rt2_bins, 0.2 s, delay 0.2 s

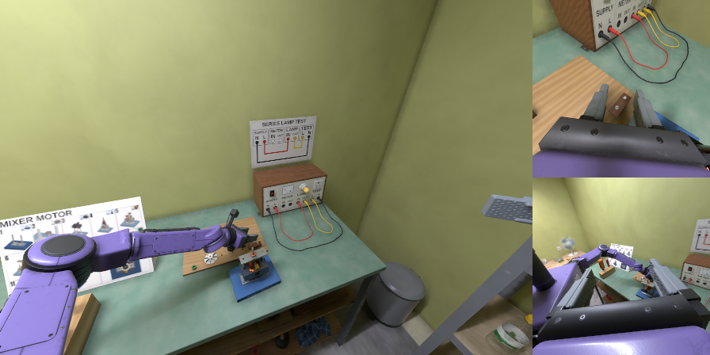R 322 -211 1365, 21 98 -7, 98 -21 1, 94. L 668 205 911, 72 -38 -58, -47 -88 0, 45. Base. Camera 139 20 1509, 85 19 -50, 22 -98 0

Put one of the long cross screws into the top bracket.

0 128 128 128 128 128 128 0 128 128 128 128 128 128 134 128 128 128
